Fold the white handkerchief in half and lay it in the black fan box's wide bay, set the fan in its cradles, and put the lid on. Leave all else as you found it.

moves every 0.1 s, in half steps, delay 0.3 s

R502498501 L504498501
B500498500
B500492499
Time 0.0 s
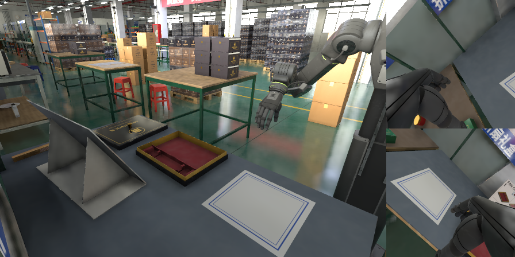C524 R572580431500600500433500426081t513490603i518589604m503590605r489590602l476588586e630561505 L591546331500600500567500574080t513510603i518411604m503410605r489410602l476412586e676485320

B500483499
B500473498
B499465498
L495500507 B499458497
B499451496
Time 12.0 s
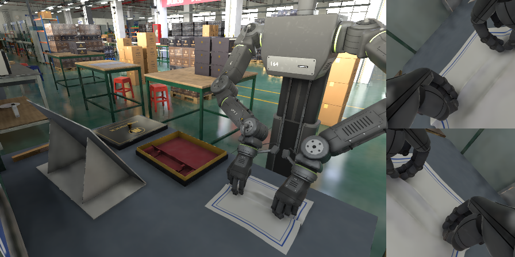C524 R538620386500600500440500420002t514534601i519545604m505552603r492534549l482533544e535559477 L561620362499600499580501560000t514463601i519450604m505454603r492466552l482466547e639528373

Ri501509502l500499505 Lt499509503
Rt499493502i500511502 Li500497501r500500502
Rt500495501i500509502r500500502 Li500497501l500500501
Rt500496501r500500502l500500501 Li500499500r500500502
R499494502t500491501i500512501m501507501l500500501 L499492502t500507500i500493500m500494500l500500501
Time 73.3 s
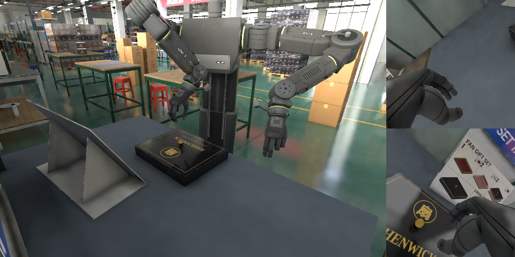C524 R486583454497600498423497436032t513517604i520562605m505561605r492534555l482532549e456485465 L561592400500600500538500592021t513478605i520444606m505443605r491466555l482467550e633514448

hold
hold
hold
hold
hold
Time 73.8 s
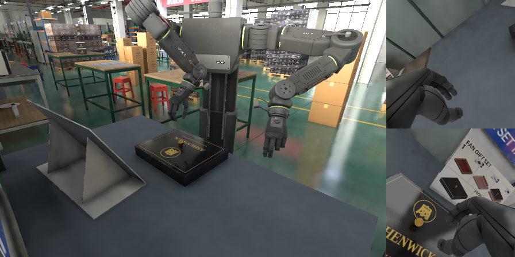C524 R486583455497600498424497435032t513517604i520562605m505561605r492534556l482532550e456485465 L561592400500600500538500592021t513478605i520444606m505443605r491466555l482467550e633514448

hold
hold
hold
hold
hold
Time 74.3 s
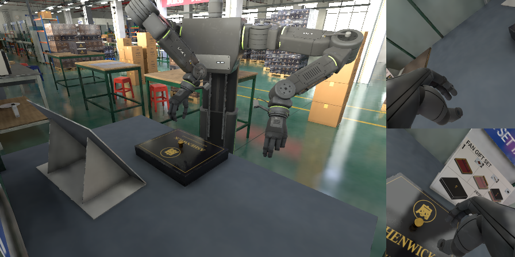C524 R486583455497600498424497436032t513517604i520562605m505561605r492534556l482532550e456485465 L561592400500600500538500592021t513478605i520444606m505443605r491466555l482467550e633514448

done
